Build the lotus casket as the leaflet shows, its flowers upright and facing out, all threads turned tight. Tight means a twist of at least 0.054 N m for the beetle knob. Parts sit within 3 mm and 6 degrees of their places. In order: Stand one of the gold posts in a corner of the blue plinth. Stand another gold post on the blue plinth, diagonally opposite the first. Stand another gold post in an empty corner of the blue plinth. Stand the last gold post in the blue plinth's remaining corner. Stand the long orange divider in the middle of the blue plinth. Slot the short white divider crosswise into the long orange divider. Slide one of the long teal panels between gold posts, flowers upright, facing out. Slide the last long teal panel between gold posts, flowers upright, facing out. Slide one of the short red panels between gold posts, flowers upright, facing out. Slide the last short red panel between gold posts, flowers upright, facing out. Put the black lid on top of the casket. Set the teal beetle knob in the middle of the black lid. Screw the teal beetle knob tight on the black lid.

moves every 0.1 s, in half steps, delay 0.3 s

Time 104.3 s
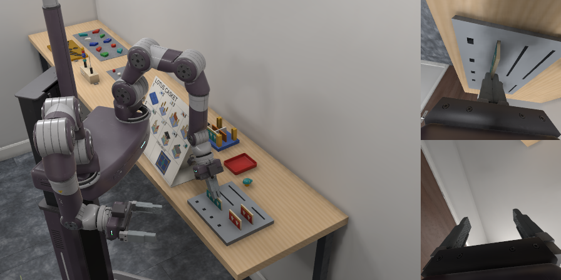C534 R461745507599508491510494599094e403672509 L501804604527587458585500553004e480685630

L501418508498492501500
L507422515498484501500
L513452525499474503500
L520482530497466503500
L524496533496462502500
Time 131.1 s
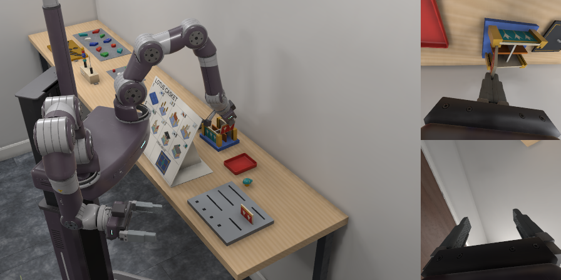C534 R461744508599508491510495599094e403672510 L518787705528583549445472579004e482673670

L495498509477500484500
L489496514473500479500
L487498515474500481500
L489500509482500488500
L494500505489502494500
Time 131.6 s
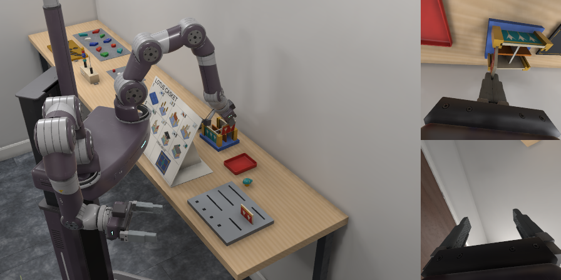C534 R461745507599508491510494599094e403672510 L518788705533585542444482581004e479673673

hold
hold
hold
hold
L499504498
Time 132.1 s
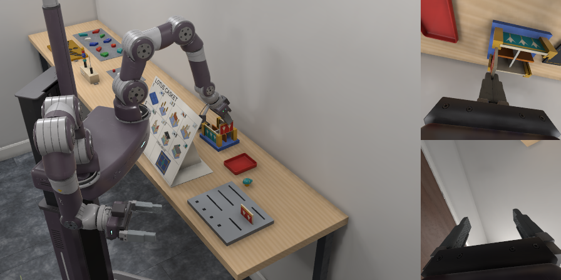C534 R461744508599508491510495599094e403672510 L516788707541586529443500582004e471673678

L499508498
L500514500
L500518500
L500524500
L498528501
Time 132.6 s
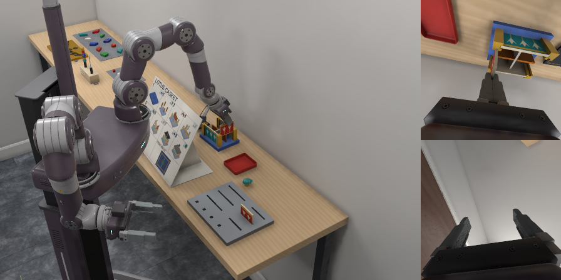C534 R461744508599508491510495599094e403672510 L516789707541586529443500582004e471674678

L498530501
L498530501
L498524501
L497518499
L497510499
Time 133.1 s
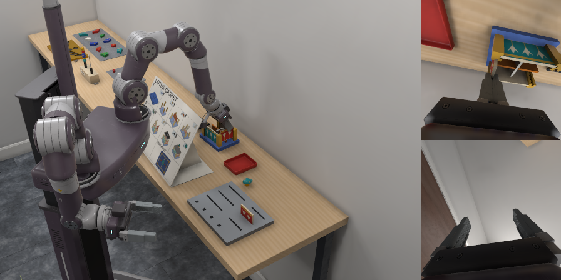C534 R461744508599508491510495599094e403672510 L516797707541586529443500582004e474680680

L497506499
hold
L498502501
hold
hold
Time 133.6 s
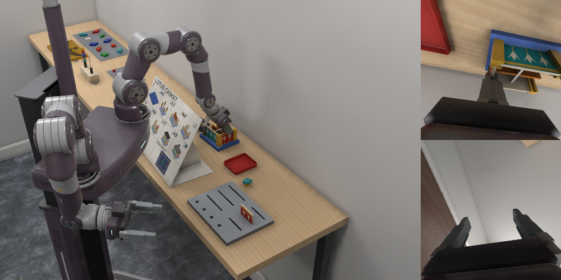C534 R461744508599508491510495599094e403672510 L516801707541586529443500582004e476684681

L498502501500500500516
hold
L500500500
hold
L497490499
L496476500
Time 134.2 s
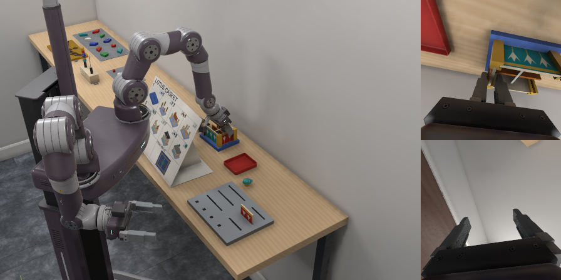C534 R461744508599508491510495599094e403672510 L516801707541587529443500582020e476684681

L497458493497496499500
L497442484494492496500
L502448464488486497500
L511470440479482498500
L519488424473480499500
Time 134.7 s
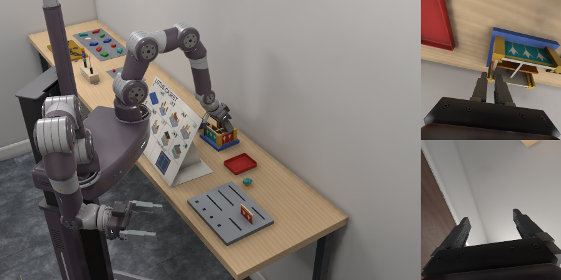C534 R461744508599508491510495599094e403672510 L516795706541586528442501581020e474680680

L522498418470478502500
L522502416471478504500
L522502416473478503500
L521500414476476504500
L518500413476476506500
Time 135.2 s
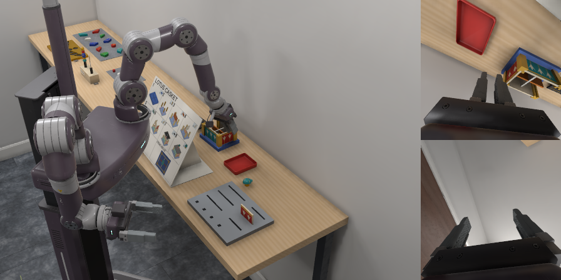C534 R461744508599508491510494599094e403672510 L520789688538591517428517567020e473672670

L517500411477476508500
L519498410478476510500
L517498411481474511500
L516498412483474512500
L511498416485476511500
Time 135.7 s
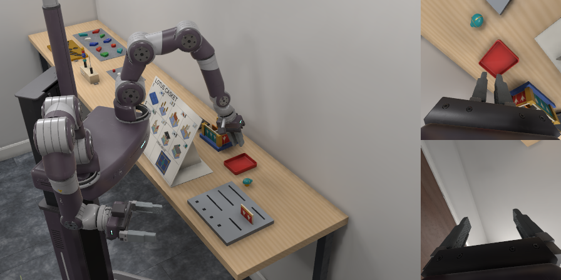C534 R461744508599508491510494599094e403672510 L525790665530595505414525545020e478671660

L508498424489478509500
L504496430491480509500
L503498429493478510500
L501498414492474512500
L499500404493468514500
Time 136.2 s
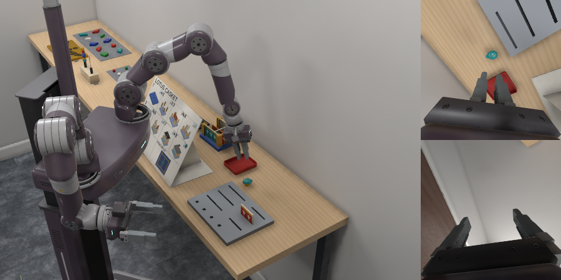C534 R461745507599508491510494599094e403672510 L528790644521598498404521521020e488669648

L496500399493466514500
L492500398495466513500
L492498398496464511500
L494502402498464510500
L495508406500464509500
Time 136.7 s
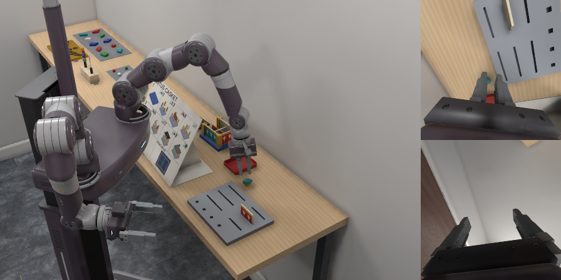C534 R461745507599508491510494599094e403672510 L528790619510599497401509493020e489672633

L499516413501464506500
L501522423501466506500
L504524439500470504500
L503522457501478502500
L502516475500486500500
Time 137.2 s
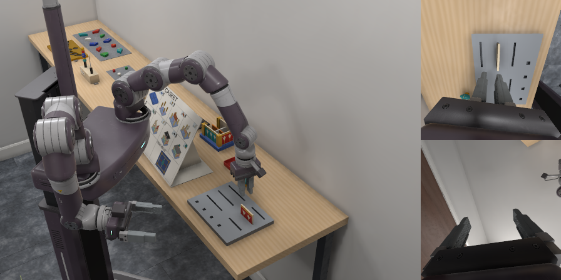C534 R461745507599508491510494599094e403672510 L527792593502600500408502460020e487680617

hold
L500500500497498499500
hold
hold
hold
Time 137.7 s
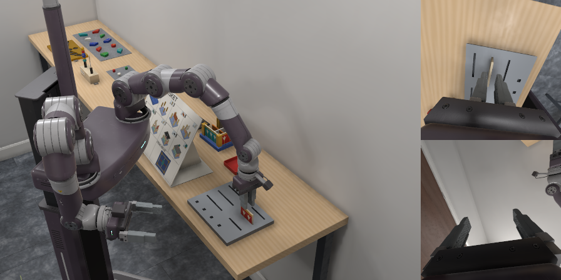C534 R461745507599508491510494599094e403672510 L528797584501600501415501447020e488688610

hold
L500498504
hold
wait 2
L499514503
L498528505501498502500
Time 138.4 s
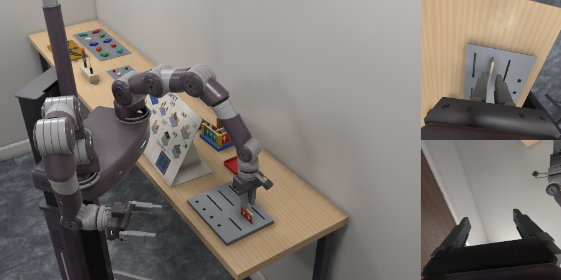C534 R461745507599508491510494599094e403672510 L528797585501600500415501447020e488688610

L499534507
L500532504
L499524503
L497512503
L498504501
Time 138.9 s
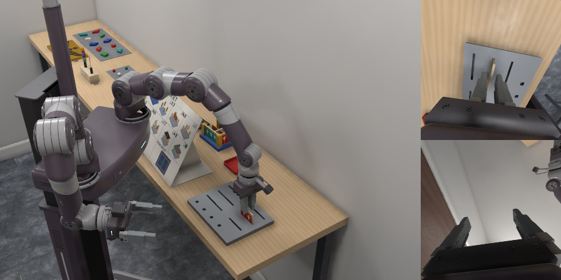C534 R461745507599508491510494599094e403672510 L528803585500600501416500446020e489692610

hold
L499498503
L499498503500500500480
L499498503
hold
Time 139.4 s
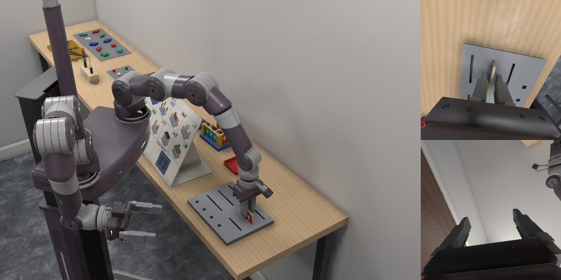C534 R461745507599508491510494599094e403672510 L528806585500600500416500446020e490695609

hold
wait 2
L499484503
L499466503
L499444503
L498430505
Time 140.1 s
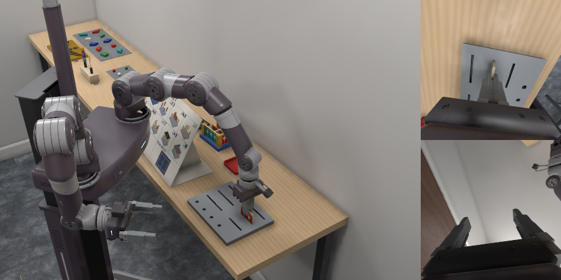C534 R461745507599508491510494599094e403672510 L528806585500600501416500446004e490695609

L496420519498506501500
L491422539499512503500
L484448568498520505500
L478478593499528507500
L476494605499532507500
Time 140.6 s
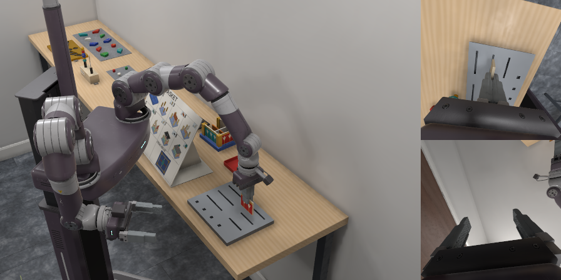C534 R461745507599508491510494599094e403672510 L528790587500600500415500448004e487683613

L475498607499534507500
L475500607501534506500
L476500609501534506500
L476498607501534506500
L476498607501532506500
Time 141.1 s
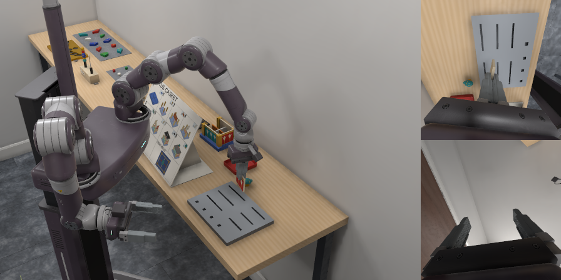C534 R461745507599508491510494599094e403672510 L523784610495600498404495471004e486671627

L476500609501532506500
L474500610501534506500
L475500607502534505500
L475500607503534507500
L476498609503534507500
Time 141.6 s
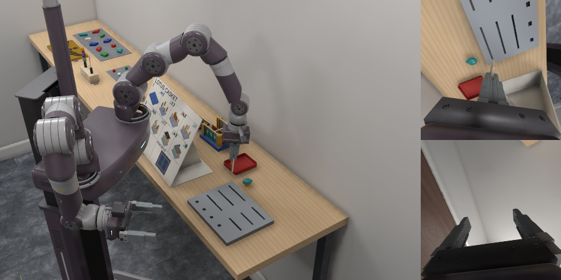C534 R461745507599508491510494599094e403672509 L516783638489599500401489501004e487667643

L476498609504534505500
L475500607504534505500
L476500609505534506500
L478498608505534506500
L478498608504534505500
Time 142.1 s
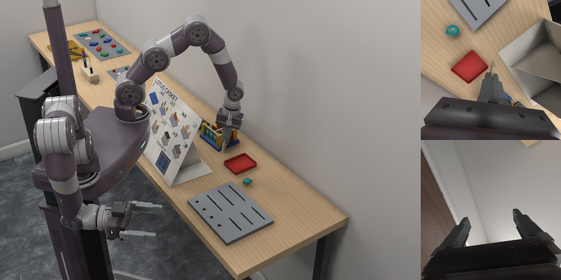C534 R461745507599508491510494599094e403672510 L510783667485599505407484532004e486666660

L478498608506534504500
L478498608507532506500
L478500608507532506500
L479500606506534504500
L480500599506532504500
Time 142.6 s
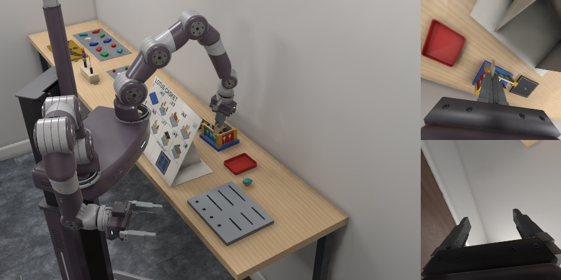C534 R461744508599508491510495599094e403672510 L504783696483598513422479559004e482667675

L484502586505526502500
L488514558505518502500
L494522531504510500500
L498516510
hold
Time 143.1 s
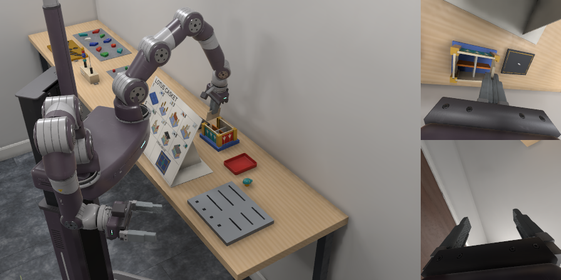C534 R461744508599508491510495599094e403672510 L499784723484596521442474577004e478670689

hold
hold
hold
hold
hold
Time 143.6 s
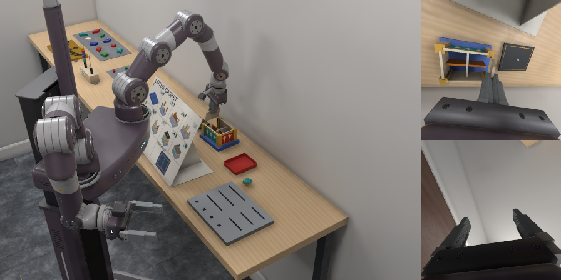C534 R461744508599508491510495599094e403672510 L498787727485596524446472579004e478672691

hold
L497498499
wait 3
L498504496
L499506494
L500506496
L499504498
L499504498
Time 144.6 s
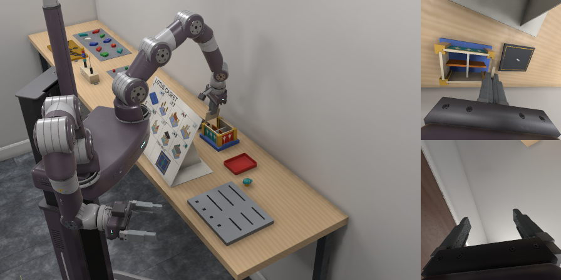C534 R461744508599508491510495599094e403672510 L498788726485596524446472579004e478672691

L498502496
L500500496
L500500496
L501500497
L501500497
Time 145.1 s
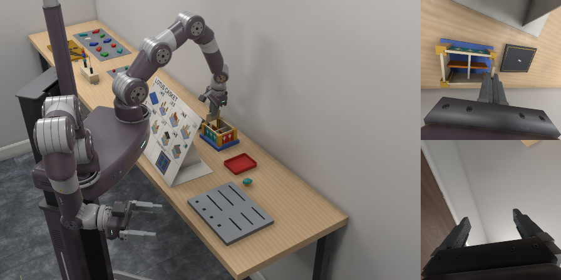C534 R461744508599508491510495599094e403672510 L498789726485596524446472579004e479674691

L496500502489500494500
L492498506477500484500
L490498511474500481500
L490498513475500483500
L493500510481500487500
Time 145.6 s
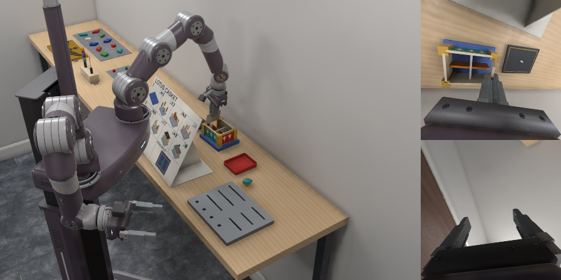C534 R461745508599508491510494599094e403672510 L498790725488598518445478581004e479674692

L496498506490500491500
hold
hold
hold
hold
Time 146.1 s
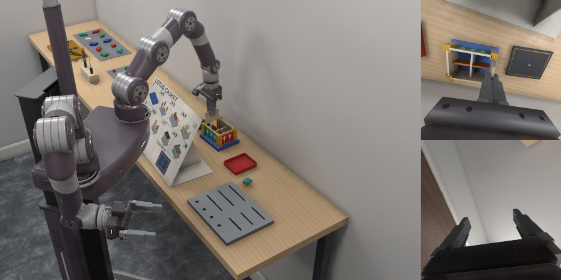C534 R461744508599508491510495599094e403672510 L497789728500600502444499583004e472673700

L498504501
L498510501
L498514501
L497518499
L497524499
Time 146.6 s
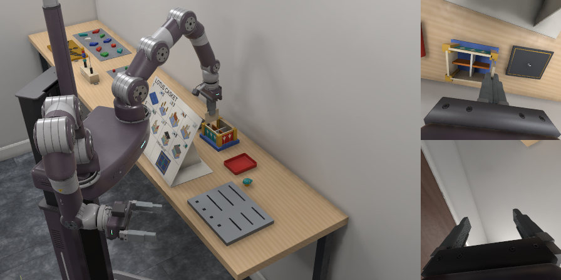C534 R461744508599508491510495599094e403672510 L497790728500600502444499583004e472673700

L499528498
L499530498
L499530498
L500524500
L499518498
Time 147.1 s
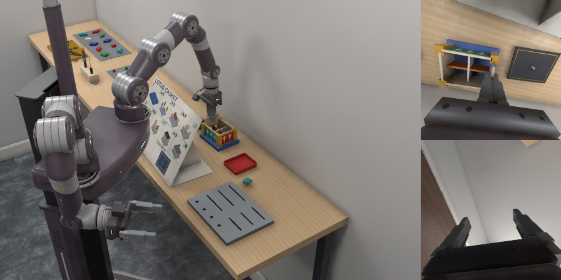C534 R461744508599508491510495599094e403672510 L497797728500600502444499583004e473678702

L499510498
L499506498
hold
hold
L498500501500500500516
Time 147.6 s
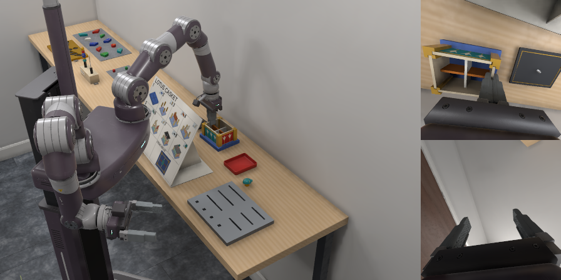C534 R461744508599508491510495599094e403672510 L497803728500600502444499583004e475683704

hold
hold
hold
L499490498499500498504
L497476497
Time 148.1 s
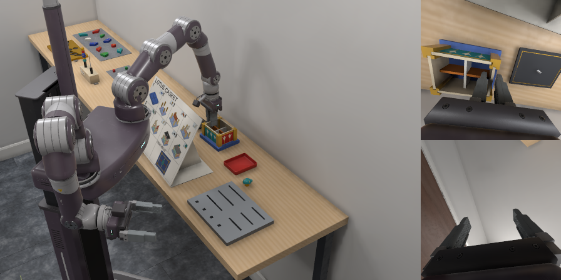C534 R461744508599508491510495599094e403672510 L497803728500600502444499583020e475683704

L491456500
L484436503
L471440513502496499500
L457466530503490497500
L457488537504482494500
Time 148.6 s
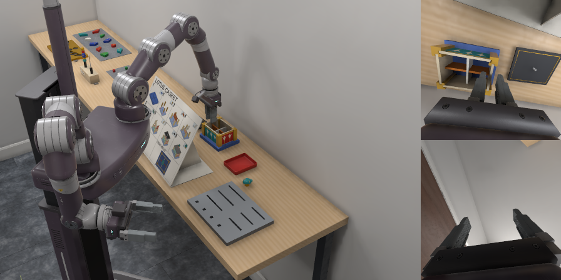C534 R461744508599508491510495599094e403672510 L496796728501600501444499583024e473679703

L472496530507472490500
L481498522510468487500
L483498521511468486500
L480498520512468488500
L481498522513466490500
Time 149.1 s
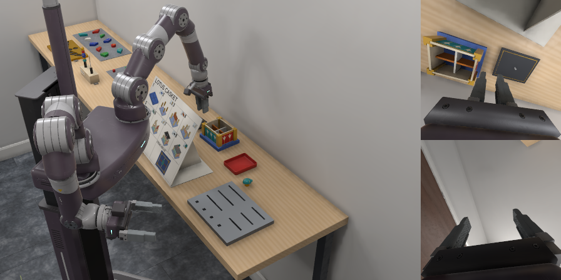C534 R461744508599508491510495599094e403672510 L487790735507600507430500572024e465671704

L481498522515466489500
L479498522515468489500
L477502523516468491500
L474506525517468495500
L475512522518468496500
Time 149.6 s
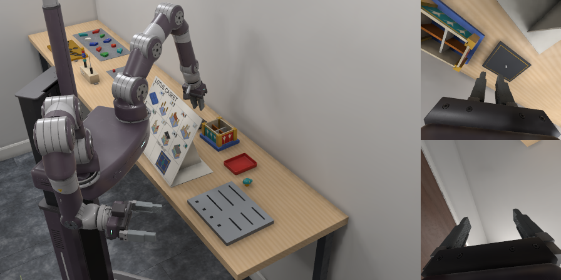C534 R461744508599508491510495599094e403672510 L482790741514597522412502547024e460670705

L478518521518468496500
L481524517521468497500
L486530513523470498500
L491532510524474500500
L494534507524478500500
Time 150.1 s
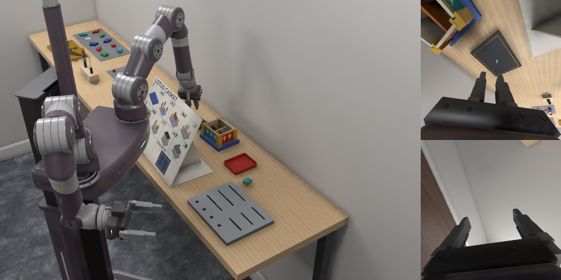C534 R461744508599508491510495599094e403672510 L476793748509591541402502518024e461673708

L497528503522482501500
L499520503516488502500
L500512500510494502500
hold
hold
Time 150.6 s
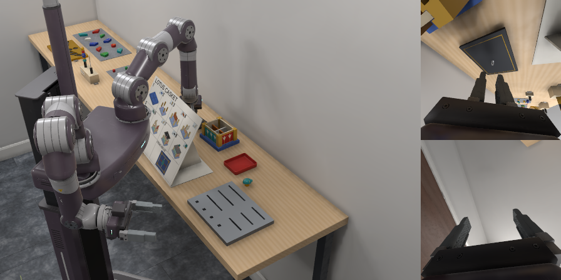C534 R461744508599508491510495599094e403672510 L474801750498580559400500497024e470685709

hold
hold
L498512510
L497526519
L497534519
L499532513
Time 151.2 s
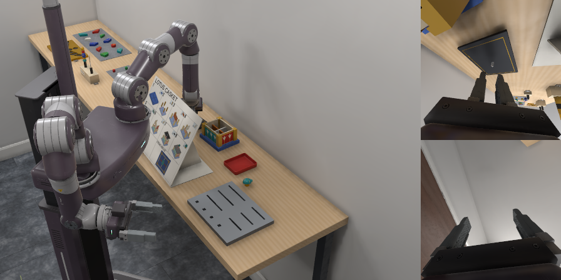C534 R461744508599508491510495599094e403672510 L474803750497579562400500495024e472688708

L498524505
L498512501
L499504498
hold
hold
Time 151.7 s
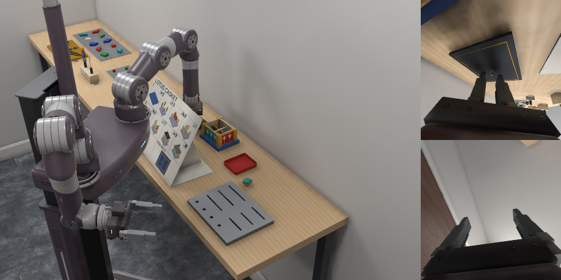C534 R461744508599508491510495599094e403672510 L474811754497579562400499495024e472696712

L500498500499500498476
hold
hold
hold
hold
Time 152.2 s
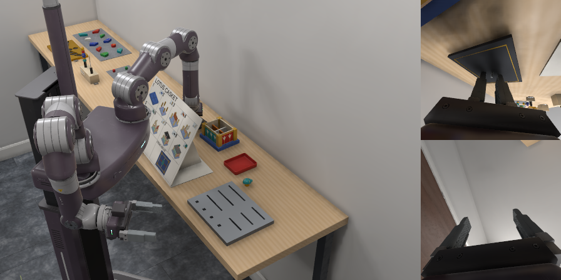C534 R461744508599508491510495599094e403672510 L474811754497579562400500495009e472697712

L497498499
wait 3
L499484498
L499468498
L500448500
L499430498
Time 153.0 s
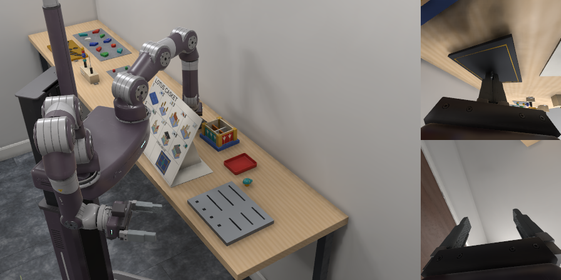C534 R461744508599508491510495599094e403672510 L474811754497579561400500495004e471697712

L505418491
L513418481
L534442459
L557470435
L568488426501502502500
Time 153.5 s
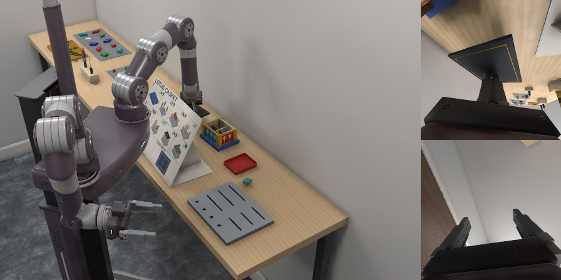C534 R461744508599508491510495599094e403672510 L475794753498579561400500495004e469683708

L569496423
L569500423499502498500
L567500424499502498500
L561500431
L552502440500502500500
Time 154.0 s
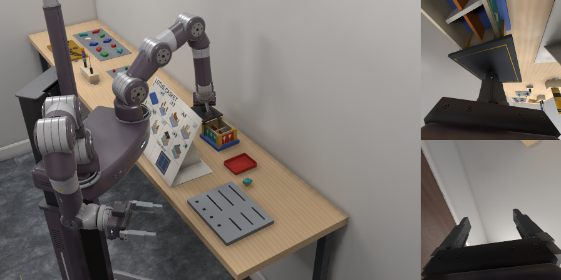C534 R461744508599508491510495599094e403672510 L491788735497579562400500496004e479675692

L536510458
L519516478499502498500
L506512493
hold
hold
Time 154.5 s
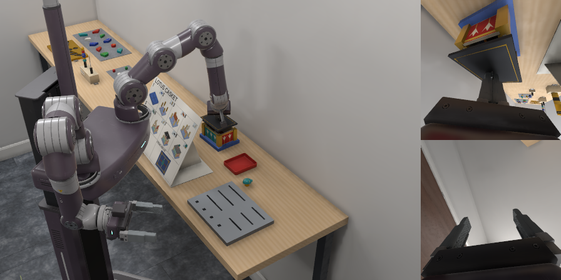C534 R461745507599508491510494599094e403672510 L505790720498578562400500497004e489677677

hold
L497504499
L497508499
L497510499501500497500
L496508500
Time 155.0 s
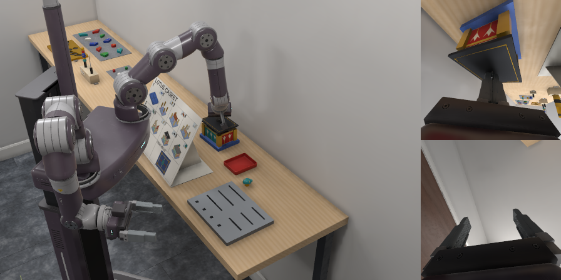C534 R461744508599508491510495599094e403672510 L505791719499579562400501498004e490678677

L496508500
L497508499
hold
L498500501
hold
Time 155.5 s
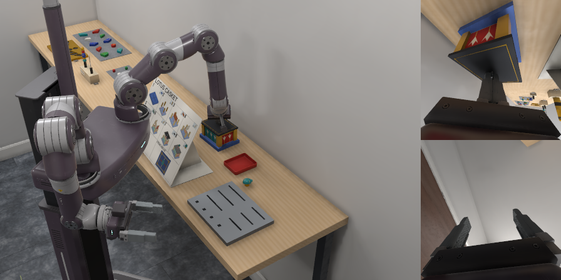C534 R461744508599508491510495599094e403672510 L505794719500578562400502498004e491681677

L498498501
L498498501500500500520
hold
hold
hold
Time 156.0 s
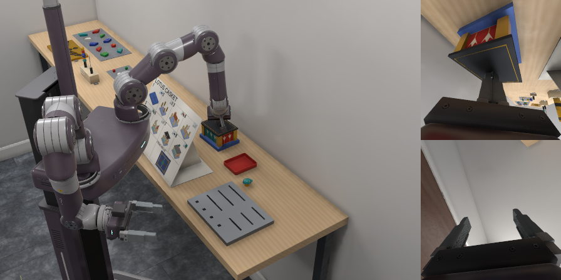C534 R461744508599508491510495599094e403672510 L505795719500579562400502498004e492682677

L500496500500500500522
L499484498
L499470494
L505460482497506497500
L513456470493514494500
